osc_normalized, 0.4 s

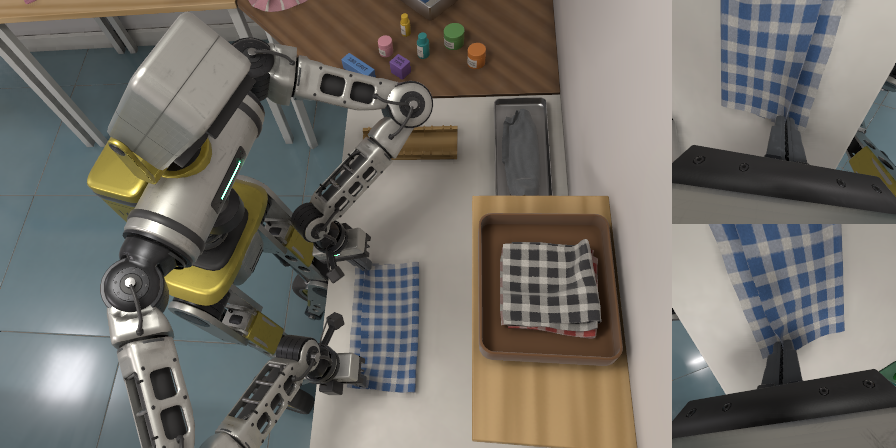R 341 -177 24, 36 11 -93, 90 22 38, 2. L 270 64 24, 37 8 -92, -90 -23 -38, 2. Base. Camera 592 -376 1222, -30 38 -88, 92 34 -17

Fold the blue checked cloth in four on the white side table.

[-0.041, -0.010, -0.015, -0.003, -0.017, 0.005, 0.99, -0.035, -0.008, -0.017, -0.005, -0.025, -0.013, 1.00, 0.000, 0.000, 0.000]
